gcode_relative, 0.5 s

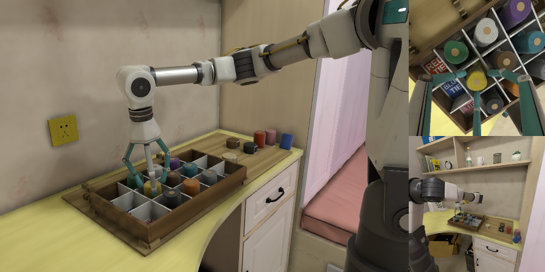R 546 -162 80, -4 -9 -99, -100 -4 4, 56, tips 0 -34 199, 30 17 200, -30 17 200. Base. Camera 199 515 494, 26 -91 -34, -96 -28 0

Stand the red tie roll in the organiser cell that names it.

G91 G1 X-26.3 Y-60.8 Z36.2 A-0.1 B0.4 C0.5 S59.8
M100 (thumb) 0.0 -1.9 0.0
M100 (index) 1.3 1.3 0.1
M100 (middle) -1.7 1.0 0.0
